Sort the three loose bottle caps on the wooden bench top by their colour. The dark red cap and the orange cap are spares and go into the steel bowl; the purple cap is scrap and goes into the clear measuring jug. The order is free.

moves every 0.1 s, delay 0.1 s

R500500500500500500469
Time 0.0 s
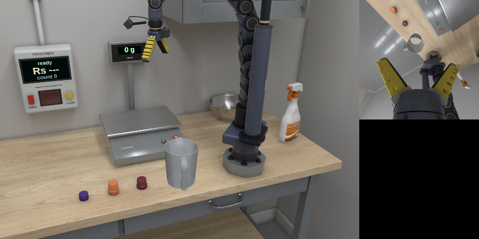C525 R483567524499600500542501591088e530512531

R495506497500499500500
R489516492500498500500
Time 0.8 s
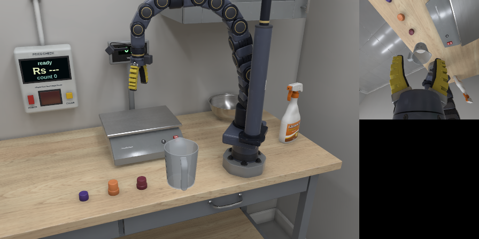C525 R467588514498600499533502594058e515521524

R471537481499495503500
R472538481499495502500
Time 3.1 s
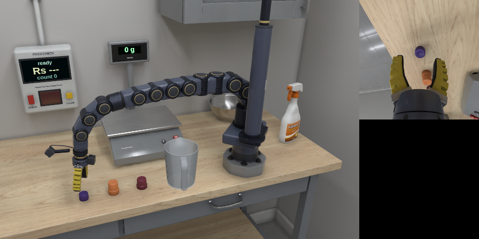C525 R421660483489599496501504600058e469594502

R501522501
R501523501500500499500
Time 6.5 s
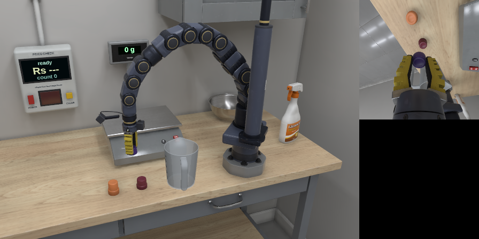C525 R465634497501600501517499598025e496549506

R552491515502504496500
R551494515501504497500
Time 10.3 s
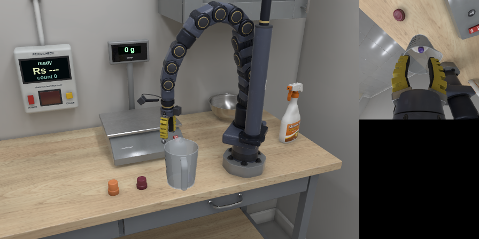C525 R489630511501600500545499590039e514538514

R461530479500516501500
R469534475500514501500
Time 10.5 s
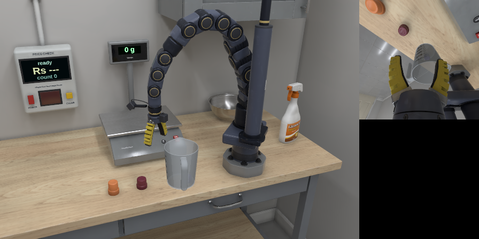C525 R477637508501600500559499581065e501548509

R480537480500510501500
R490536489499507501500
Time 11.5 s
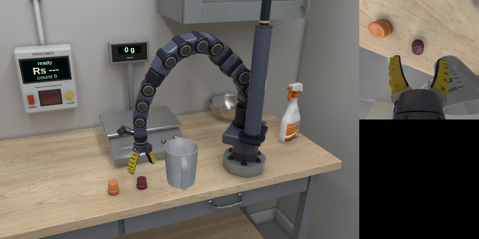C525 R469657500499600500571500571066e492563503

R499526499
R498525499500500500500
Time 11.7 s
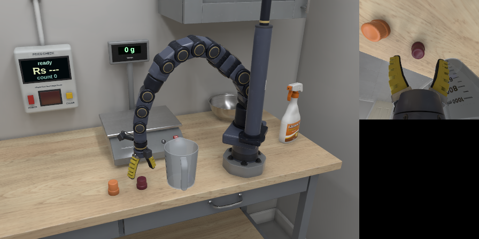C525 R469664500500600500571500571065e489570502

R499521499
R499514499
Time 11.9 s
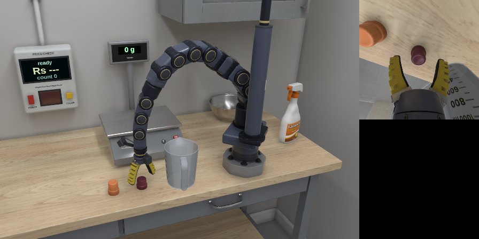C525 R469668500500600500571500571065e488572502

hold
R500502500
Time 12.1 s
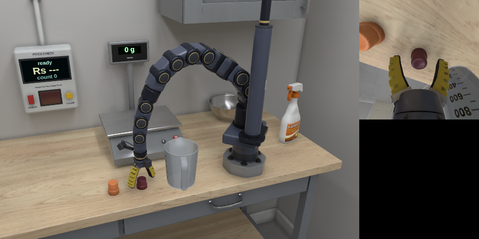C525 R469671500500600500571500571065e487576502

R500500500500500500460
R500500500500500500460
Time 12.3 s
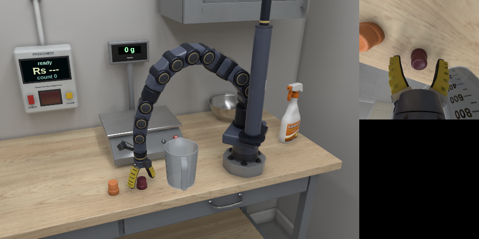C525 R469671500500600500571500571065e487576502

R500500500500500500460
R500500500500500500460
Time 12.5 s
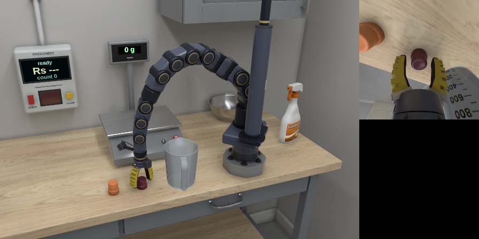C525 R469671500500600500571500571038e487576502

R500500500500500500469
hold
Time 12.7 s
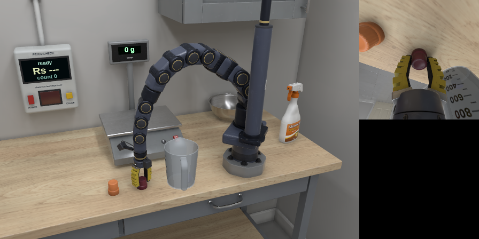C525 R469671500500600500571500571031e487576502

hold
hold
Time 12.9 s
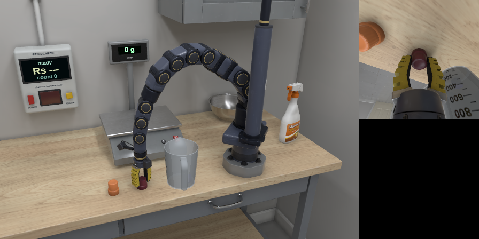C525 R469671500500600500571500571029e487575502

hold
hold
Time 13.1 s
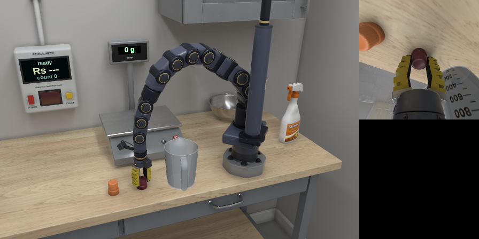C525 R469671500500600500571500571029e487575502

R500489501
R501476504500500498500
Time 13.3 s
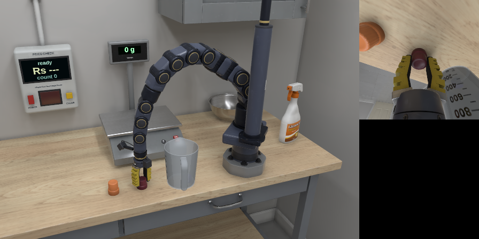C525 R469670500500600500571500571029e487575502

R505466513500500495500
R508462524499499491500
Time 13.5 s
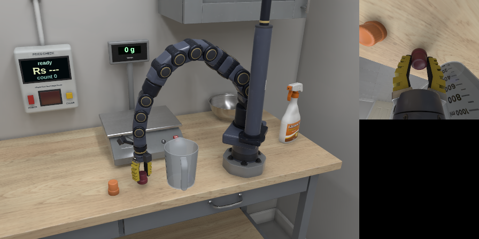C525 R469664501502600500571499571031e488571503

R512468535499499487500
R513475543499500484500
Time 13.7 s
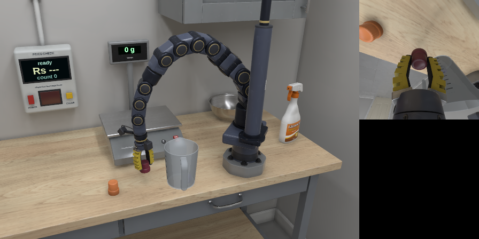C525 R471655507509600499570494572031e489564508

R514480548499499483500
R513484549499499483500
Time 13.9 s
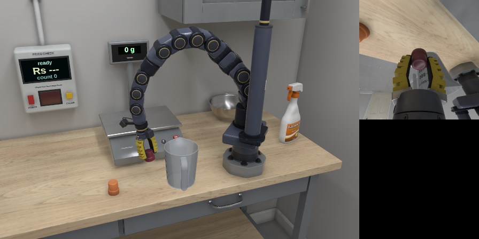C525 R474650518522598498568486572031e488560517

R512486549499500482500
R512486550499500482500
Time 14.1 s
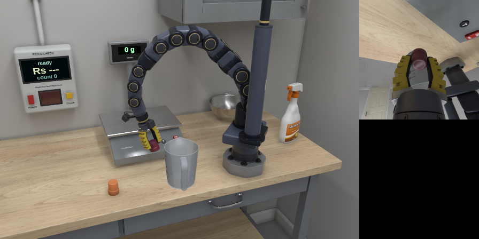C525 R477647529534594498566478572031e486558526

R512486551498500482500
R511487550498500482500
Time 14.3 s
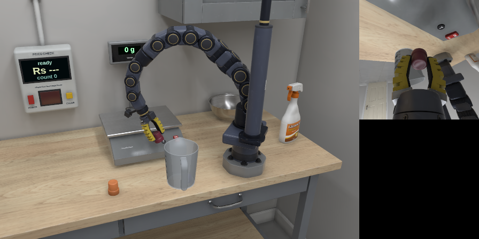C525 R480644540546589497562470573030e484559535

R512487550499500482500
R514489549499500482500
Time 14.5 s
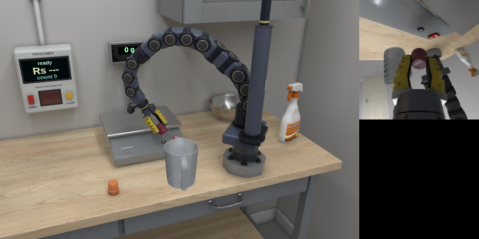C525 R482641551558581495558463573029e481560545

R516491548499501483500
R519493547499501484500
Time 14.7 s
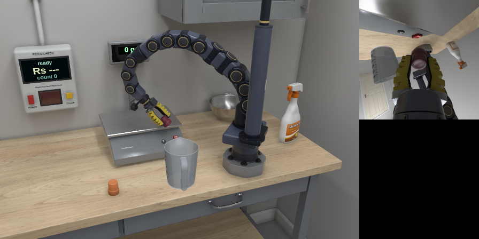C525 R487638565571570494551455573029e479565558

R523496546499501486500
R528498545499501488500
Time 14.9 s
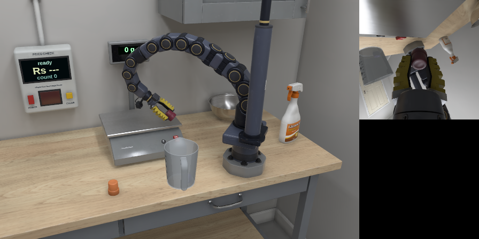C525 R490637573577564493548451573029e479567562

R531501543499501490500
R533504540500501492500
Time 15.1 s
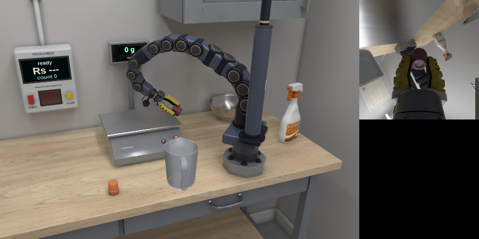C525 R497637583582557492544448573029e480570570

R535506539500501495500
R537506538500501497500
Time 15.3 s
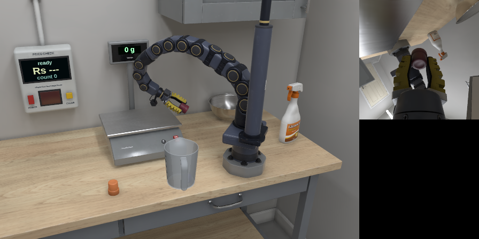C525 R505638592585553491542445572029e483572577

R537505536501502498500
R537505536501502499500
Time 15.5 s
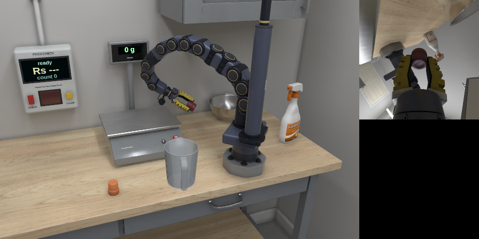C525 R513639600586551489542444572029e487574585

R537505538501502501500
R537504538501502503500
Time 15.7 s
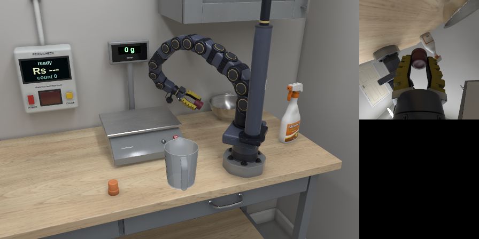C525 R524641611585551488544444570029e495575596

R535503538501503504500
R536503539502503504500
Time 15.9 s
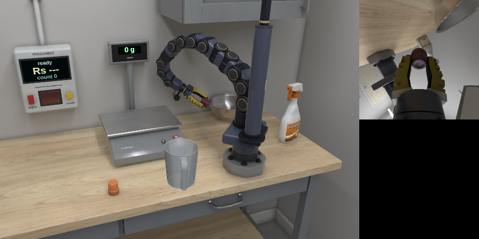C525 R532641619583554486547445569029e502575603

R536503538502503506500
R535502539502503508500
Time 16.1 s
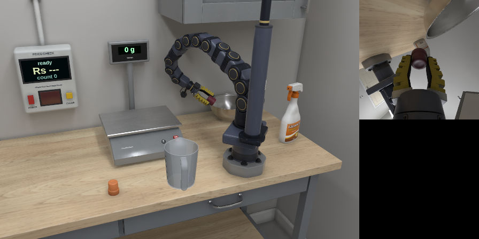C525 R540642628581557485551446567029e510574610

R533503538503504509500
R532505535503505511500
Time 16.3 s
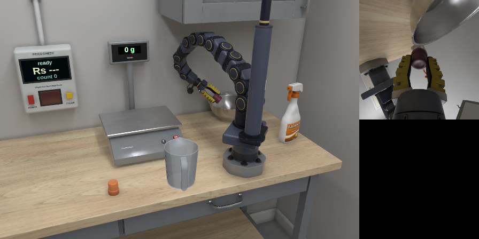C525 R545642635577561484555447565029e514574613

R526506527503504511500
R517506519503503510500
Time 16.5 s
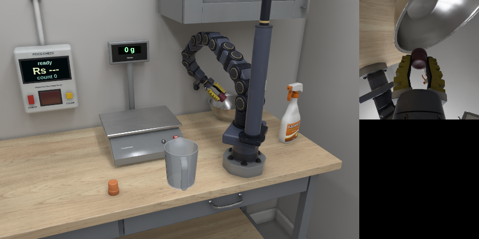C525 R553643642571568482562451561029e522574618

R509505511503502507500
R505503505502502505500
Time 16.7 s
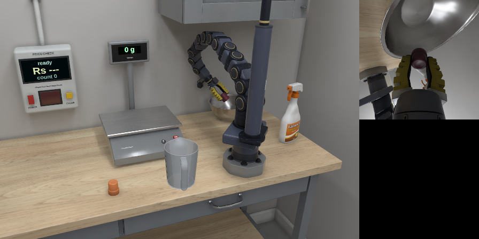C525 R556645646565574483567454559029e530573622

R502502502
R500501501
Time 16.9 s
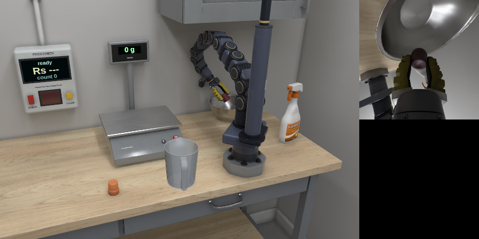C525 R557645646564575483569455558029e531573622

hold
hold
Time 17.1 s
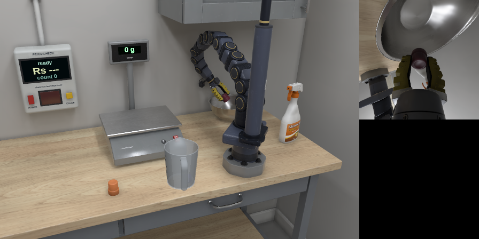C525 R556646646564575483569455558029e531573622

R502503503501501504500
R505507507502503508500
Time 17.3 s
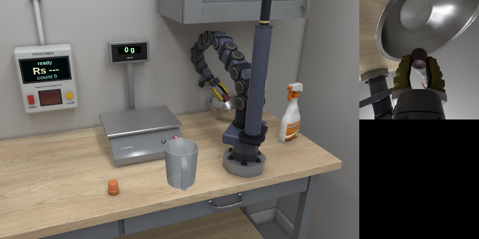C525 R556646647563576483569456557029e531573622

R507513509503505512500
R507517509504505515500
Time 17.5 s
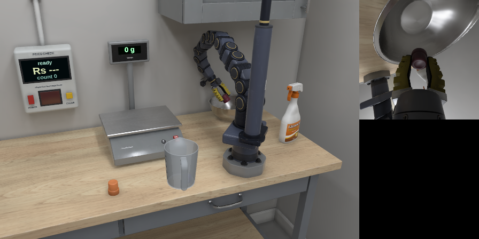C525 R558648649557581482574460554029e534573623

R506521510504506517500
R505523511504506517500
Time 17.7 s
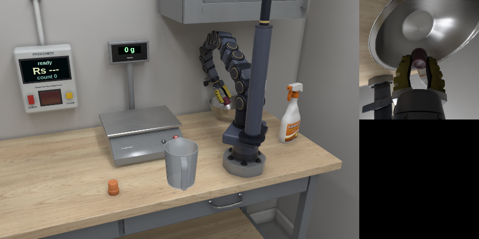C525 R559652651546587483580468550029e540573625

R506525512504506517500
R506524513504505517500
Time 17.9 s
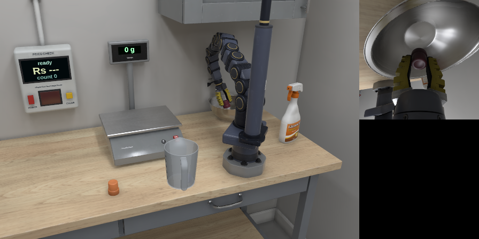C525 R561657653533593483586478545029e546576627

R507521511504505516500
R506518510504505515500
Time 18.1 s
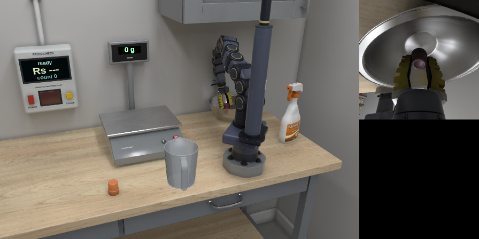C525 R562662656520597485590488541029e551580628

R504513508503505512500
R503509504503504509500
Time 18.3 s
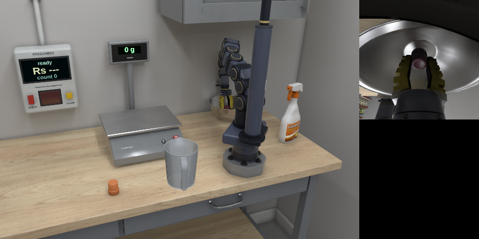C525 R564666658509599487593496538029e556583629

R502506502502503506500
R501503502501502504522
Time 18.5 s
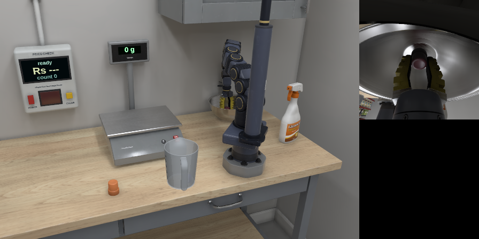C525 R564668659503599489594501535029e560584630

hold
hold
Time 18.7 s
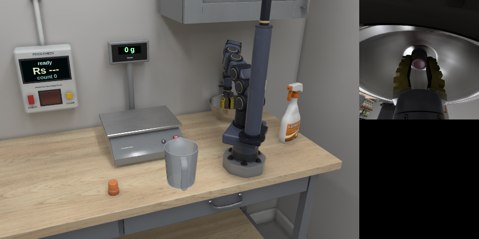C525 R564668660500599490594503534032e561585630

R500500500
hold
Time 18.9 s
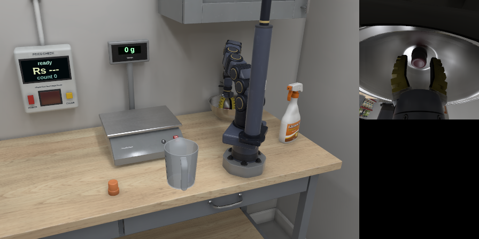C525 R564668660500599490594503534046e561585630

hold
R500490498500496498500
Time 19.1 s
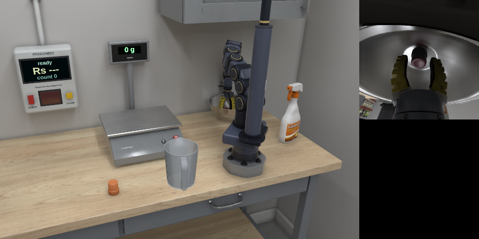C525 R564668660500599490594503534046e561585630

R500479496500493496500
R499477495499492491500
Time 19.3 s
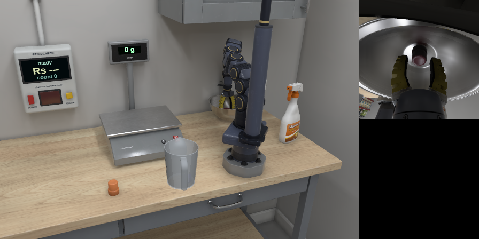C525 R564665659503599490593501538046e561583629

R498481495499492487500
R497484495499492484500
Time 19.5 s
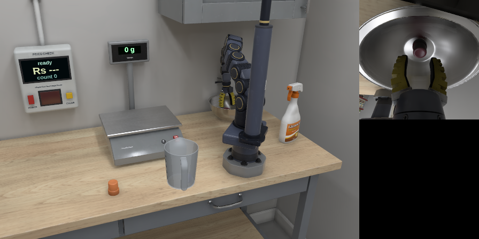C525 R564659657514598490589492545046e557577627

R498485495498493483500
R498485495498494483500
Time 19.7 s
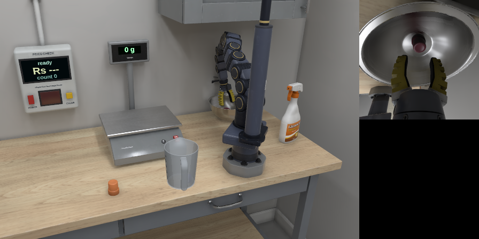C525 R563657657524597490586484548046e555575627

R497486495498494483500
R495485494497494483500
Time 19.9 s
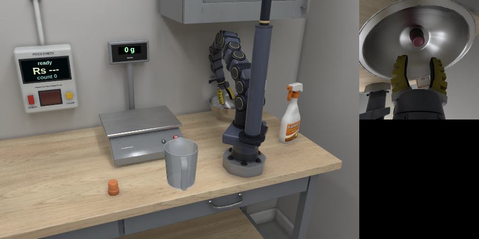C525 R563654655537592490581474552046e549574626

R493484491496495483500
R489485487496495484500
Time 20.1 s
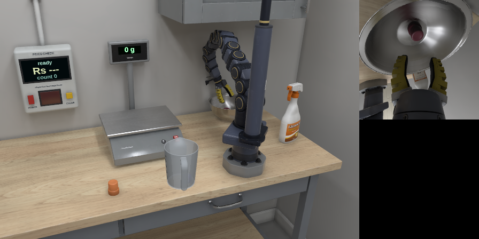C525 R561649653552585489573463558046e540573625

R484485484496495484500
R478485478495496483500
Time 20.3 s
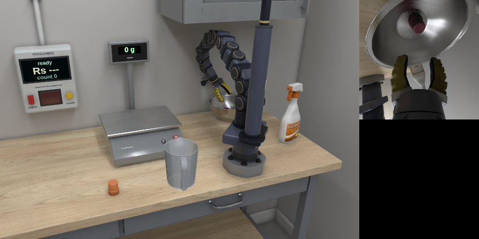C525 R558647651560579489567458561046e536572624

R473487472494496484500
R469489466494496485500
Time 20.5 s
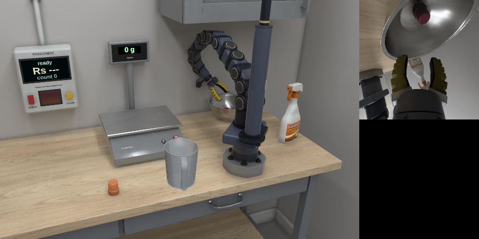C525 R553644645570571488560452564046e528572621

R466491462495496486500
R465494461496496489500
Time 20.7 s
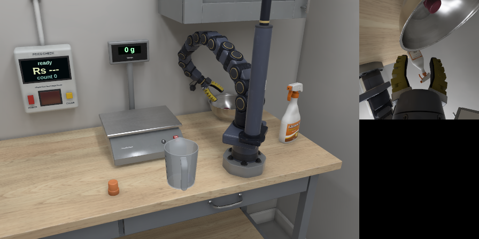C525 R546641637577562488552449568046e519573616

R464495460496496491500
R465497461498497493500
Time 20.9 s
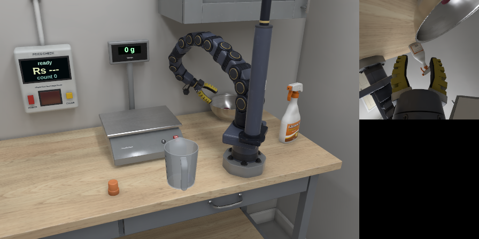C525 R536640626583554489544447572046e505574606

R465498461498497495500
R464498460498497497500
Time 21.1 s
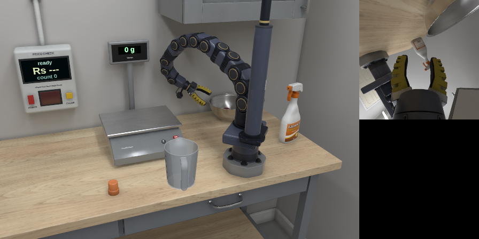C525 R528639617586550491540446574046e498574599

R464498460499498498500
R465497461499498499500
